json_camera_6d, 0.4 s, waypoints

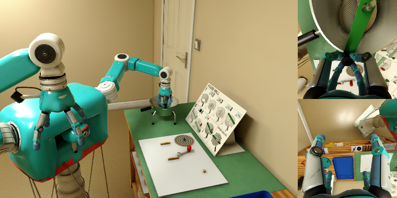R -223 86 609, 0 91 42, 58 -34 74, 126, tips 0 -73 123, 72 0 123, 0 72 123, -72 0 123. L 103 39 1501, 0 91 42, 46 -38 80, 20, tips 0 17 123, 17 0 122, 0 -16 123, -16 0 123. Base. Camera 830, 0 -91 -42
{"right": {"position": [-0.223, 0.086, 0.609], "rotation": [-0.815, -0.243, 0.526, 0.580, -0.344, 0.738], "gripper": 0.126, "thumb": [0.000, -0.073, 0.123], "index": [0.072, 0.000, 0.123], "middle": [0.000, 0.072, 0.123], "ring": [-0.072, 0.000, 0.123]}, "left": {"position": [0.103, 0.039, 1.501], "rotation": [-0.887, -0.192, 0.420, 0.462, -0.376, 0.803], "gripper": 0.020, "thumb": [0.000, 0.017, 0.123], "index": [0.017, 0.000, 0.122], "middle": [0.000, -0.016, 0.123], "ring": [-0.016, 0.000, 0.123]}, "base": [0.000, 0.000, 0.000]}

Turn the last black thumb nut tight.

{"right": {"position": [-0.222, 0.086, 0.609], "rotation": [-0.815, -0.243, 0.526, 0.579, -0.344, 0.739], "gripper": 0.126, "thumb": [0.000, -0.073, 0.123], "index": [0.072, 0.000, 0.123], "middle": [0.000, 0.072, 0.123], "ring": [-0.072, 0.000, 0.123]}, "left": {"position": [0.103, 0.039, 1.501], "rotation": [-0.175, -0.416, 0.892, 0.985, -0.076, 0.157], "gripper": 0.005, "thumb": [0.000, 0.003, 0.117], "index": [0.001, 0.000, 0.114], "middle": [0.000, 0.000, 0.114], "ring": [0.002, 0.000, 0.113]}, "base": [0.000, 0.000, 0.000]}
